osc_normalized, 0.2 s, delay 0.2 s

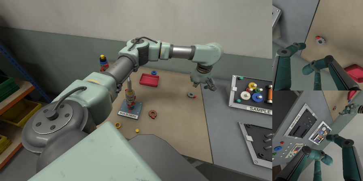R 482 -339 311, 51 50 -70, 50 50 71, 50, tips 0 28 102, 31 17 147, -31 18 147. L 636 144 109, 33 -1 -94, -94 4 -33, 63, tips 0 -28 102, 39 -23 147, -39 -23 146. Base. Head 46 47. Camera 81 56 549, 47 50 -73, 72 -69 0

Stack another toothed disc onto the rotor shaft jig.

[0.000, 0.000, 0.000, 0.000, 0.000, 0.000, 0.29, 0.000, 0.000, 0.000, 0.000, 0.000, 0.000, 0.000, 0.000, 0.000, 0.004, -0.007, -0.050, 0.017, -0.077, 0.216, 0.12, 0.000, 0.000, 0.000, 0.000, 0.000, 0.000, 0.000, 0.000, 0.000, 0.000, 0.000, 0.000, 0.000, 0.000]
